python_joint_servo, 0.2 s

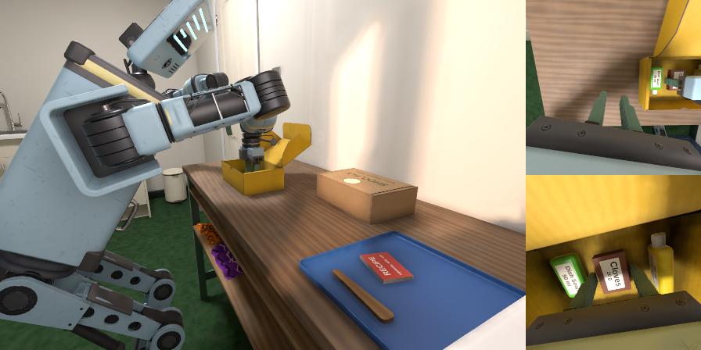R joints 138 4 -108 89 105 -74 79, 485 39 25, -1 0 -100, 1 -100 0, 58. L joints 142 56 -86 117 99 -97 48, 475 254 181, 18 0 -98, -24 -97 -4, 24. Torso joints 306. Base. Camera 111 -840 297, 41 87 -26, 90 -43 -3
right.servo_j([2.403, 0.076, -1.889, 1.553, 1.838, -1.286, 1.387])
right.gripper.move(0.058)
left.servo_j([2.486, 0.972, -1.501, 2.043, 1.735, -1.699, 0.837])
left.gripper.move(0.024)
torso.move(0.306)
base.move(0.000, 0.000, 0.000)

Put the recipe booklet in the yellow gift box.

right.servo_j([2.423, 0.080, -1.880, 1.557, 1.857, -1.299, 1.384])
right.gripper.move(0.064)
left.servo_j([2.485, 0.972, -1.501, 2.044, 1.735, -1.699, 0.837])
